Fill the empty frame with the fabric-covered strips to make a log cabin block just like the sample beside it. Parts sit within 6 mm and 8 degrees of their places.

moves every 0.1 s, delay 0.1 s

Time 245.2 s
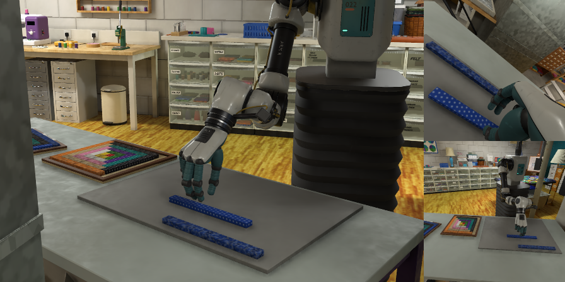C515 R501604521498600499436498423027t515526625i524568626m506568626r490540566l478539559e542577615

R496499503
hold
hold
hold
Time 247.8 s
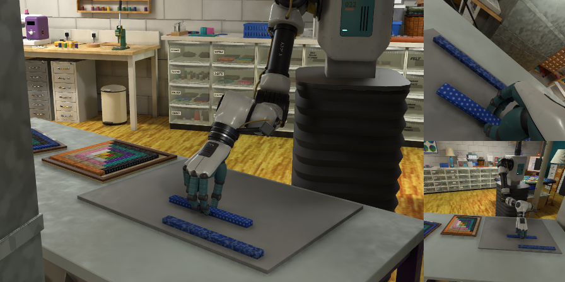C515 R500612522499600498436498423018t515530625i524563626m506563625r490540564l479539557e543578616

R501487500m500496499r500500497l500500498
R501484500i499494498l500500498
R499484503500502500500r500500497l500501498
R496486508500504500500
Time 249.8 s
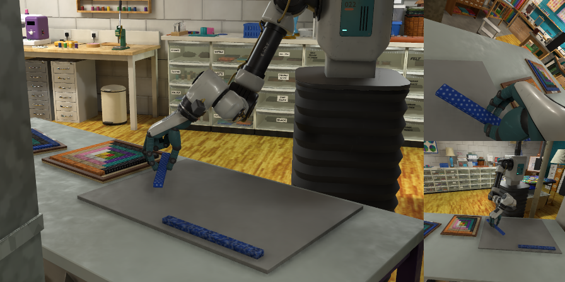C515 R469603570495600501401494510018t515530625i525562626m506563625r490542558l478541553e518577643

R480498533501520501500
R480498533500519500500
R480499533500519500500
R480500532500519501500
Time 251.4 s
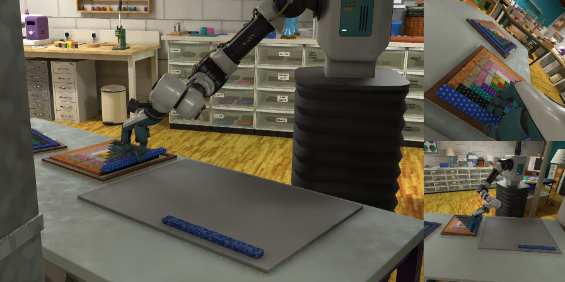C515 R450608599496600503424495565018t515530625i525562626m506563625r490542558l478541553e500563658

R496504505
R497500504500500501500
R499499502502500502500
R501500500504500505500
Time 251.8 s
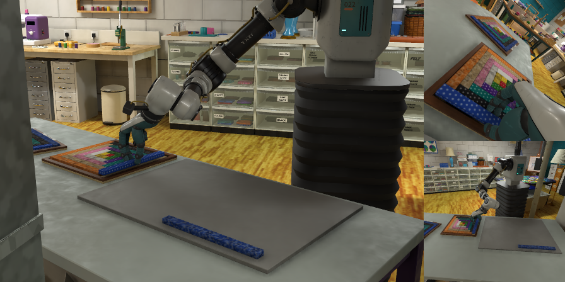C515 R448610601496600501425496566018t515530625i525562626m506563625r490543557l478541553e498561659

R502500498506500508500
R503500497507500509500
R503499498506500507500
R503499499503500504500
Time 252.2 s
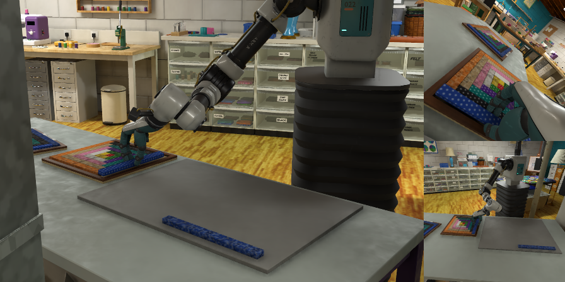C515 R448611600487599510426483565018t515530625i525562626m506563625r490543557l478541553e505568655

hold
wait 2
Rt501505499i499498499m500499499
Rt499500500i500499500m500499500
Rt500498500i500502500m500502500
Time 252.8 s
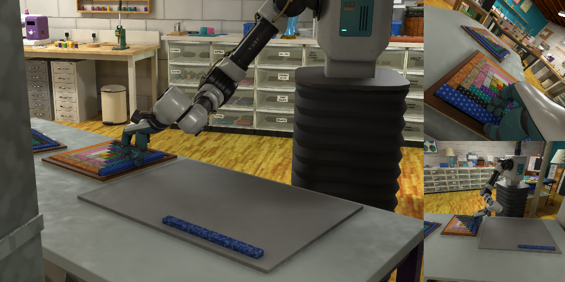C515 R448611600484598511426481565018t515530625i524563626m506564625r490543557l478541553e507570653

Rt500496500i500504500m500504500
Rt500495500i500505500m500505500
Rm500503500
Rt500496500m500501500
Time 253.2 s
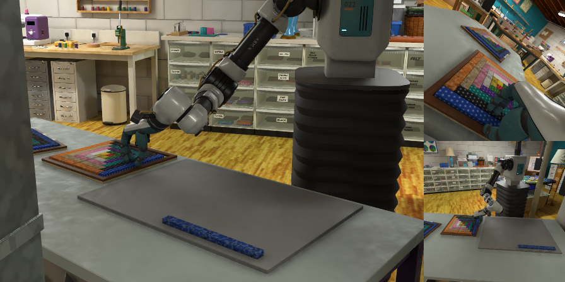C515 R448610600484598511426481565026t515527625i525567626m506568626r490543557l478541553e507570653

Rt500496500
R501496500
R501489500t500496500
R503485496501499500500t500499500r500499502l500500501
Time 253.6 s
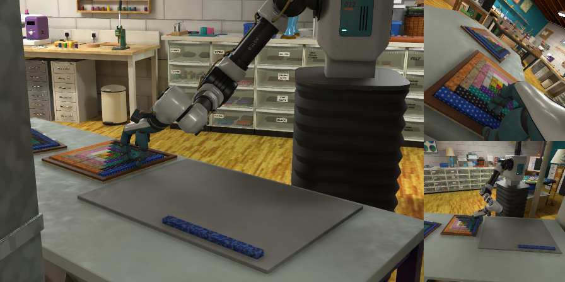C515 R448609601484598511426481565031t515523625i525568626m506568626r490543557l478541553e506569653

R506485490501496500500t500502500m500499500r500500503l501498503
R511488480500492499500t500503500i499499499r500500504
R515489470500488499500t500503500r500500504l501498503
R519492463500484498500r500500503l500499502
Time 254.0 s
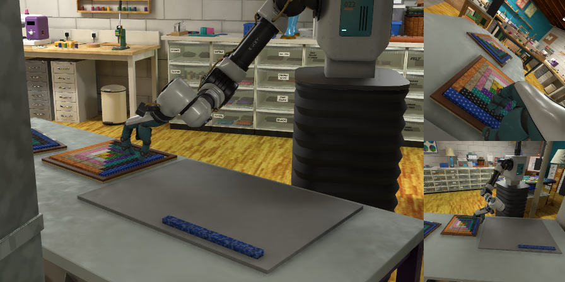C515 R452604593484598510420481557027t515525625i524567625m506567626r490542561l479539556e509571649

R522495457501482498500l500500502
R523496454500481498500r500500502l500500502
R523498453500480498500
R522498454500480498500l500500502
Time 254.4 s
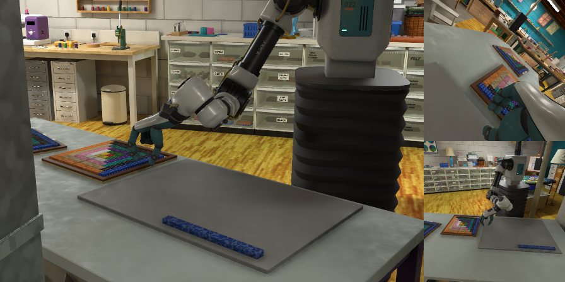C515 R461603574485599507407484533027t515526625i524567625m506567626r490542564l479538558e519576637

R523499454500480498500r500499501
R523498454500480498500
R523499454500480497500r500499501
R523498455500481497500r500499501
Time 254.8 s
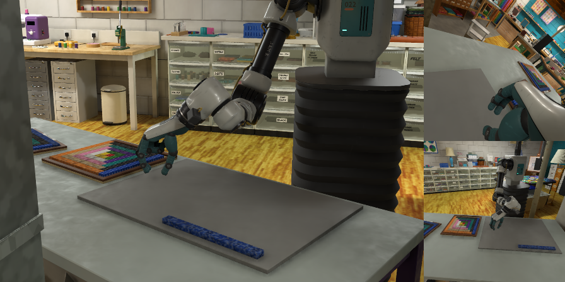C515 R471603555487599504401487505027t515526625i524567625m506567626r490541565l478538560e529578625

R523498455499481498500
R523498454499480498500
R523499455500480498500
R523498455500480498500
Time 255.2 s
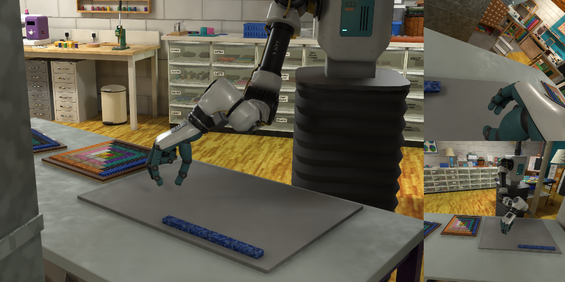C515 R480603535490600501403491476027t515526625i524567625m506567626r490540566l478539560e537575614

R523498455500481498500
R523498454500481497500
R523498455499481497500
R522499455499480497500
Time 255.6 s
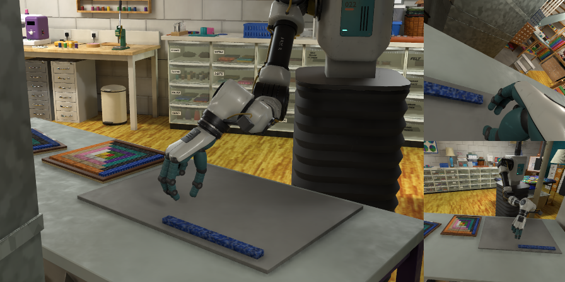C515 R489603516494600500413494451027t515526625i524567625m506567626r490540566l478539560e542569603

R523500455500480498500
R521501457500482498500
R519504463499484498500
R515505471499487498500
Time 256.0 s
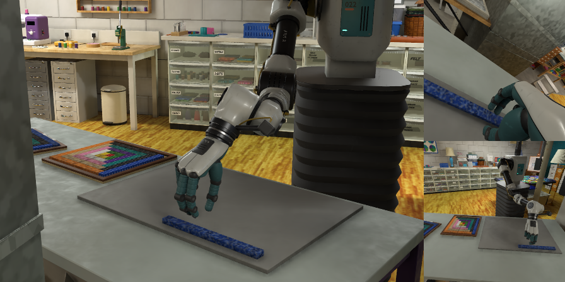C515 R498604497497600499429497429027t515526625i524567625m506567626r490540566l478539560e544559591

R511506480499491499500
R507508489499495499500
R503511497
R501510500500500500500
